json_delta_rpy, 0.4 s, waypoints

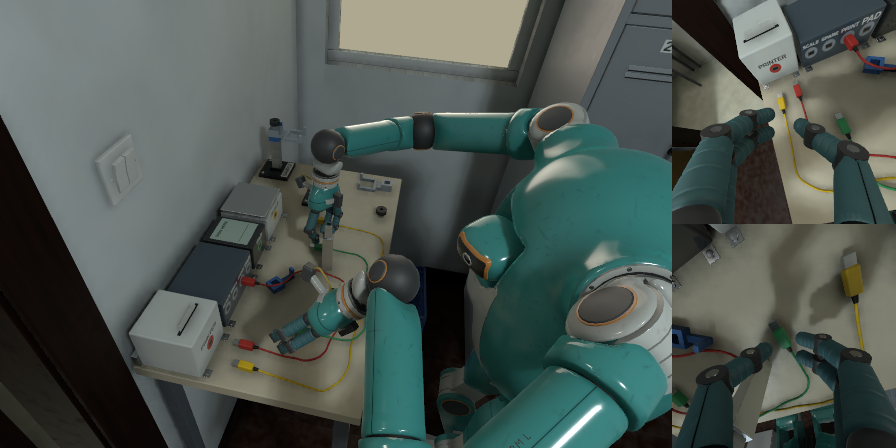R 482 -144 48, 2 6 -100, -39 -92 -7, 25, tips 0 -22 146, 12 21 146, -12 21 147. L 453 195 125, 67 2 -74, -29 -91 -28, 20, tips 0 19 146, 12 -18 147, -12 -18 147. Base. Camera 300 606 745, 15 -74 -65, -97 -23 4

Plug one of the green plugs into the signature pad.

{"right": {"position": {"x": -3.9, "y": 2.4, "z": -32.9}, "rotation": {"roll": 0.0, "pitch": -0.1, "yaw": 0.1}, "grip": 0.21, "thumb": {"thumb_x": 0.0, "thumb_y": -0.3, "thumb_z": 0.0}, "index": {"index_x": 0.0, "index_y": 0.5, "index_z": 0.0}, "middle": {"middle_x": 0.0, "middle_y": 0.7, "middle_z": 0.0}}, "left": {"position": {"x": -0.1, "y": -0.1, "z": 0.1}, "thumb": {"thumb_x": 0.0, "thumb_y": -0.5, "thumb_z": 0.4}, "index": {"index_x": 0.0, "index_y": 0.1, "index_z": -0.2}, "middle": {"middle_x": 0.0, "middle_y": 0.1, "middle_z": -0.2}}}
